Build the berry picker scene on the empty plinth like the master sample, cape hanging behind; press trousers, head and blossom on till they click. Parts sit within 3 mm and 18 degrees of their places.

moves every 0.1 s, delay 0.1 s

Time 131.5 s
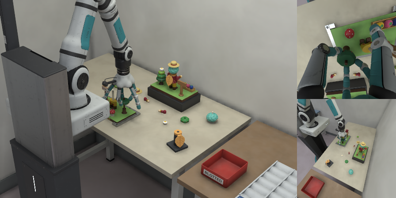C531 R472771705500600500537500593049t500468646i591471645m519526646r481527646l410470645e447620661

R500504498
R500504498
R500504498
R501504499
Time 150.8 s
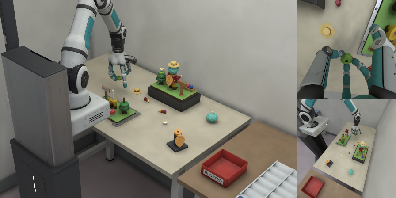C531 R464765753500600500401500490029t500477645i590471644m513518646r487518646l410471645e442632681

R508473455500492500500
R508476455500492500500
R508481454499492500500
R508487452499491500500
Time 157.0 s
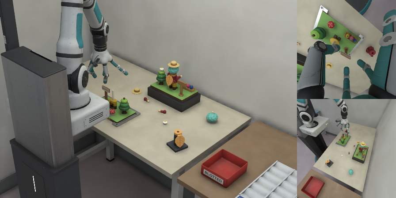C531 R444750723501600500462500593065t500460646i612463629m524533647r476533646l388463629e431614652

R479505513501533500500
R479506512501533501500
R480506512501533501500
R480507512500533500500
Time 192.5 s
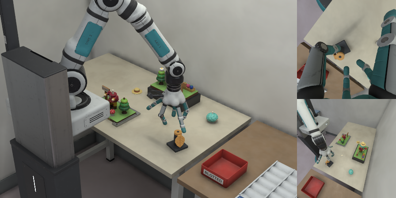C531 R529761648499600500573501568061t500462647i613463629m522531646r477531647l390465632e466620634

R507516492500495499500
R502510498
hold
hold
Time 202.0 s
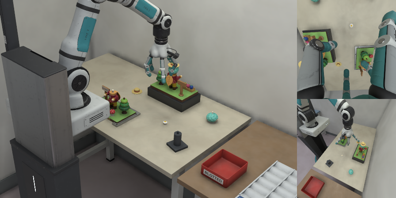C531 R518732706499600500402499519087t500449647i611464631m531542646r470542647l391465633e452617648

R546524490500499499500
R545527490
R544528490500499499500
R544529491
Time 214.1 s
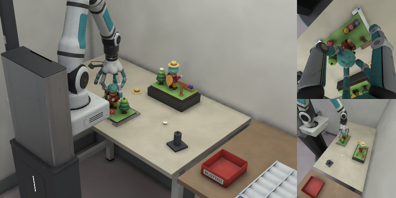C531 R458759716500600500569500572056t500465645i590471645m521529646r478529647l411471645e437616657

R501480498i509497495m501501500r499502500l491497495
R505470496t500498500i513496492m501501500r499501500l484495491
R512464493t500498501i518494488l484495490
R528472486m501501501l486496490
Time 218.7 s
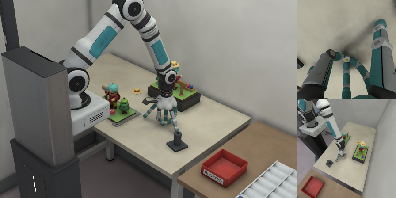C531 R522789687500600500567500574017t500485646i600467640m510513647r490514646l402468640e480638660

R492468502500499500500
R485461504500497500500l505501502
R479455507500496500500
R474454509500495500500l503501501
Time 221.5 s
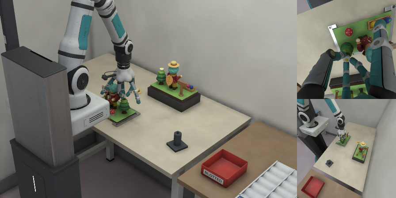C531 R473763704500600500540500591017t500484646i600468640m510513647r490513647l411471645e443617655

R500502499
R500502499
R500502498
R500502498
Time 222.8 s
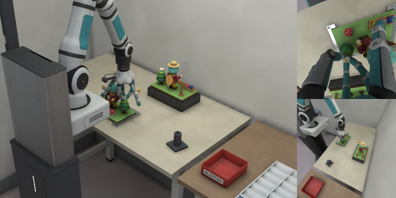C531 R473766705500600500540500591014t500486646i598468641m509512645r490513646l408470644e445618657

R500512498t500526481m486480484r515480484
R500512498
hold
hold
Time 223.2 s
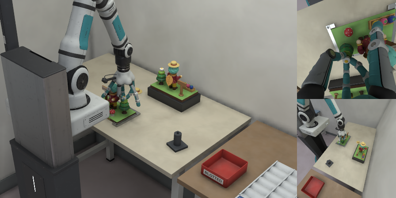C531 R473767705500600500540499591014t500486645i596468642m509512645r491513645l411471645e445618658

R500505497t500514492i502500499m492490493r508489493
R500499497t500501500i501500500m500499500r500499500
R500500498t500499500m500499500r500499500
Rm500500499r500500499
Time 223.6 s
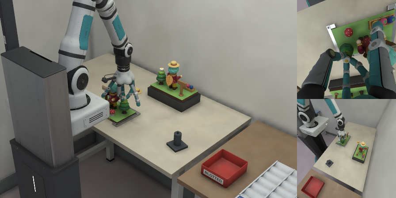C531 R473766704500600500540500591016t500485646i597469642m509513645r490514646l411471645e444618657

Rt500500499m500500499r500500499
R500500498t500499499m500501499r500501499l498499499
Rt500495500i503499498m503504500r497504500l496499498
R500498499t500489501i509497493m506509501r494509501l489496494
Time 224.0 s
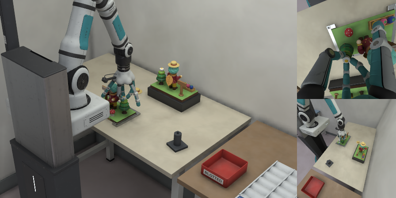C531 R472766704500600500540500591019t500483645i597469642m510514645r489514645l411471644e444618657

R500491499t500486501i509497493m508511501r492511501l487496492
R501481500t500487501i509497493m508511501r493511501l484495490
R502470504500501500500t500490501i509497493m507509501r494508501l487496491
R504463512500502500500i507498494l492497493
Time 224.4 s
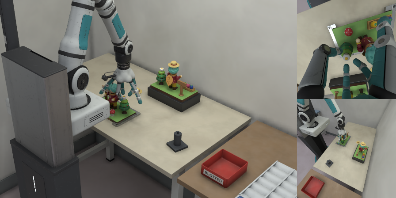C531 R473762705500600500540500591045t500469646i606466635m517524646r482525646l397466637e443616654

R507466527500504500500l496499496
R510475540500507500500
R512490547500508501500i502499498l498499498
R512504548500507500500l498499498
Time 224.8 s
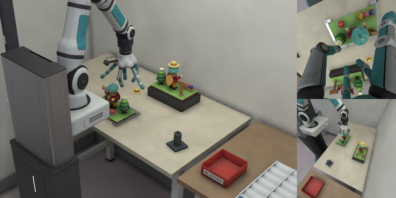C531 R475748716500600500546500589057t500463647i611464631m522530647r479529647l391465633e440615652

R512517546500507500500r500501500
R511526543501507500500l496499496
R510531541501506500500
R510532540501506500500
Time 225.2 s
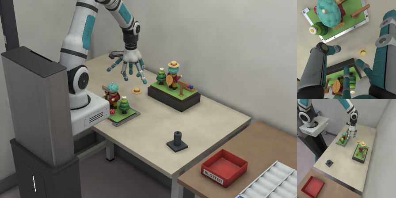C531 R480755737500600499556501583058t500463647i612463630m522530647r479530647l391464633e447624669

R510533539501506500500l498499498
R510534537501506500500
R509533533501505499500
R507531527502504499500l496499496
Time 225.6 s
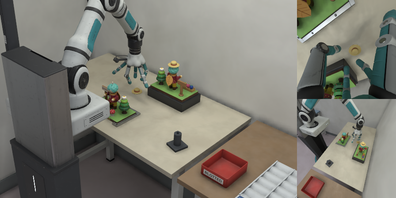C531 R484770756499600498564502577058t500463647i612463630m522530647r479530647l391464633e453640686

R504526515502503500500
R502521505
R501511500l498499498
hold
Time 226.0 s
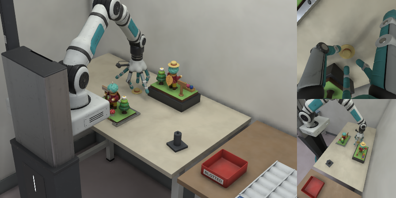C531 R486782764499600499567501574058t500463647i612463630m522530647r479530647l391465633e456651694

hold
Rl496499496
hold
R500503499t500505500m498497500r502496500
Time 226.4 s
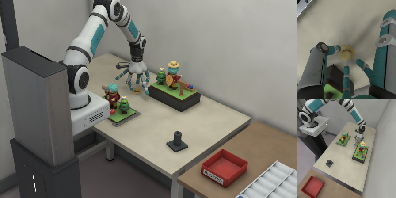C531 R486783764499600500567500574058t500463647i612463630m522530647r479530647l391464633e456652694

R500509499500500499500t500508500m496494500r504494500
R500512499t500511500m494492500r506491500
R500510499t500511500m493491500r507491500
R500506498t500509500m493491500r507490500
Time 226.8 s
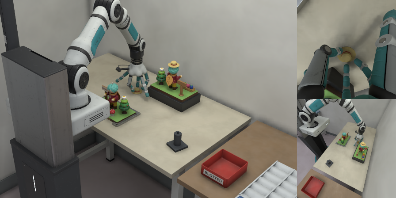C531 R486787764500600500567500574041t500473647i612463630m517524647r483523647l391465633e457654696

R500502499t500506500m497496500r504495500
Rt500505499m497495499r503495499
Rt500504498m499498499r502498498
Rt500507496i498501502m497495497r503495497l498500499
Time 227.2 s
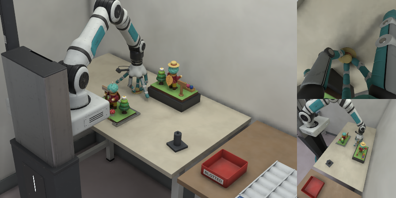C531 R487788764500600500567500574027t500479648i612463630m513518647r488517647l391465633e457655696

R500500498t500510495i495502505m495493496r505493496l502501502
Rt500510495i492503507r505493496l505502504
Ri492503506m495493496l507502505
Ri494502505l506502505
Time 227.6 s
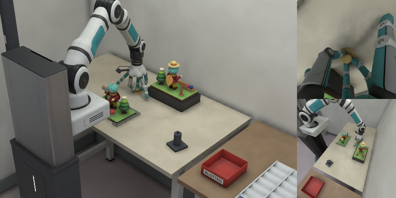C531 R487788764500600500567500574025t500480647i607465635m513517646r488516646l394466635e457655696

Ri494502504l506502504
Ri494502504l506502504
hold
Ri495501503m494493496l505501503
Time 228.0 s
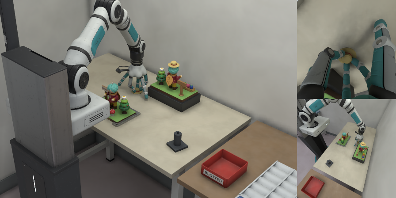C531 R487788764500600500567500574025t500480647i599468640m513517646r488516646l401468641e457655696

R500495499i495501503l505501503
R500486498
R498475494
R493466488
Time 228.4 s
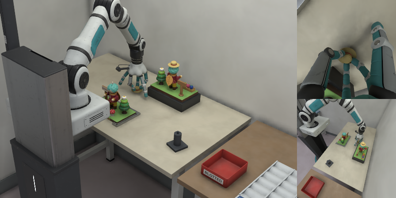C531 R486785764500600500567500574025t500480647i594469643m512517646r488516646l406469643e456653695

R488461480
R485460474
R483461470500501500500
R481461469
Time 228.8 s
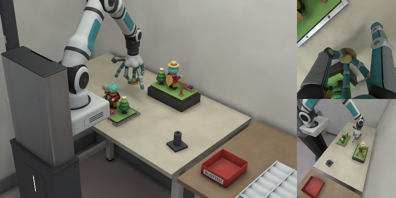C531 R481768754501600500567499574025t500480647i594469643m512517646r488516646l406469644e452639686

R481461468
R481462468
R480463467499501501500
R480464466
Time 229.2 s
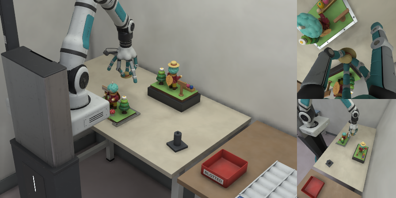C531 R472751740501600501568499574025t500480647i594469643m512517646r488516646l406469644e444624670

R479469464
R477478461
R478491463500501500500
R481505468
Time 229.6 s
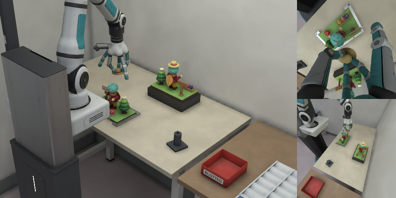C531 R463740724500600501568499573025t500480647i594469643m512517646r488516646l406469644e435614651

R487514478499501501500
R495516489
R499513497
hold
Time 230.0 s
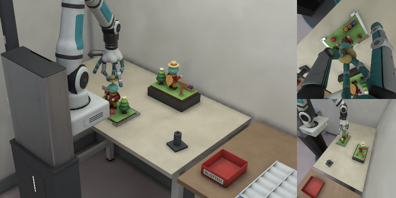C531 R458746717500600500569500572025t500480647i594469643m512517646r488516646l406469644e433613646

hold
hold
R501499498
hold
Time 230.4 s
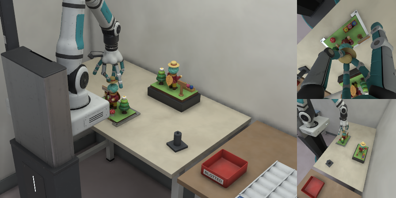C531 R458746717500600500569500572025t500480647i594469643m512517646r488516646l406469644e434613648

R502500498i499501500r506494496
R502500498
R501501498
R500501498i497501501
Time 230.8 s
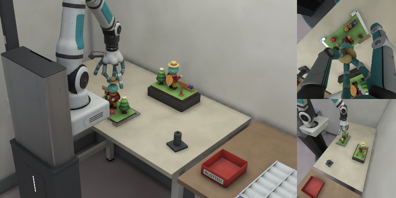C531 R459747716500600500569500572025t500480647i592470644m512517646r488517646l406469644e434613648

R500502499
R500502499
R500502499
hold
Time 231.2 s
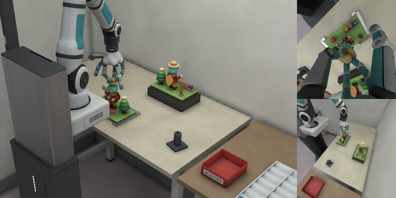C531 R459748716500600500569500572025t500480647i590471645m512517646r488517646l406469644e434613648

R500502499
R500502498
R500503498
R501503499
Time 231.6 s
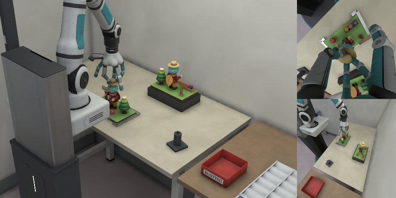C531 R459749716500600500569500572025t500480647i590471645m512517646r488517646l406469644e434614649

R501503499
R500501499
hold
hold
R500500499t500507497m495495497r504496498
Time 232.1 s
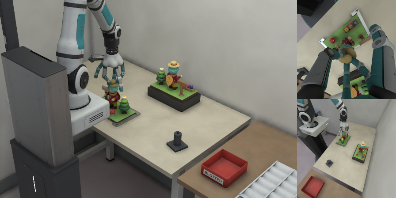C531 R459750716500600500569500572025t500480647i590471645m512517646r489517646l406469644e435614650

Rt500502499m498498499r501499499
Rt500499500m501500500r500501500
Rm501501500
Rt500499500r500501500
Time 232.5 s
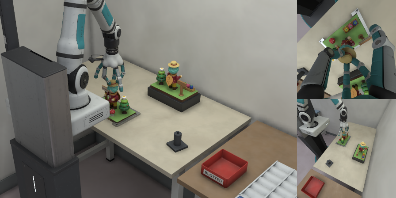C531 R459751716500600500569500572028t500478647i590471645m513518647r488518646l406469644e435614650

Rm500501500r499501500
R500492498t500497500m501503500r498502500
R500483498t500493500i508497496m504505500r496505500l494498496
R497474497t500490500i513496493m506508500r494507500l489497493
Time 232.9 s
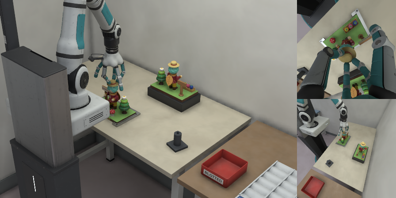C531 R459748716500600500569500572032t500476647i590471645m514520647r487519646l406469643e434614649

R490470495t500489500i513496492m507509500r493509500l485495489
R476474491t500489499i513496491m507510500r492510500
R463481487t500489499i511496491m507510500r492510500l492497493
R458486484t500489500i508497493m507510500r493510500l495498495
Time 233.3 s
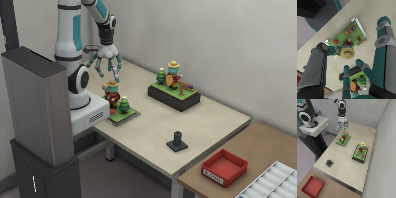C531 R451737714500600500569500572058t500463647i606466635m522530646r479529646l392465633e430611639

R458490484500500500500t500489500m507510500r493510500
R461494486t500490500m507509500r493509500l498500498
R467497488t500493500i501500499m504505500
R475499490
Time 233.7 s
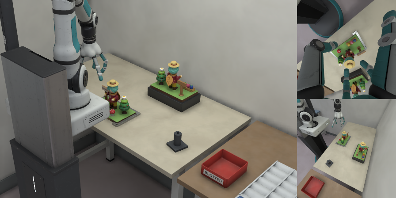C531 R433733707501600500569499572085t500449646i612463630m530541647r470540647l388464630e426610627

R482500493
R491500496r500501500
hold
hold
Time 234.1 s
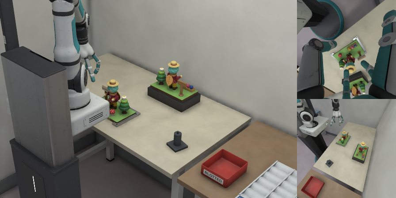C531 R426733705501600500569500572089t500447647i612464629m531542647r469543646l388464629e426610623

hold
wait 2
R500500500
hold
hold
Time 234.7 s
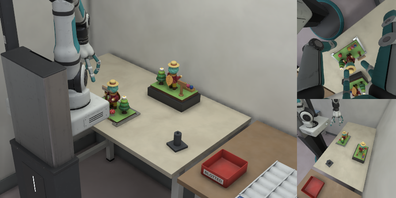C531 R426734705500600500569500572089t500447647i612464629m531542647r469543646l388464629e426610623

hold
hold
hold
hold
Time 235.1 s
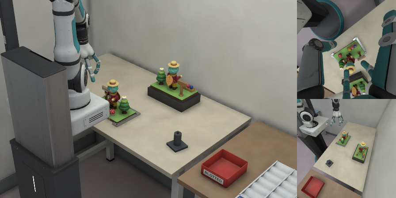C531 R426734705500600500569500572089t500447647i612464629m531542647r469543646l388464629e426610623

hold
hold
hold
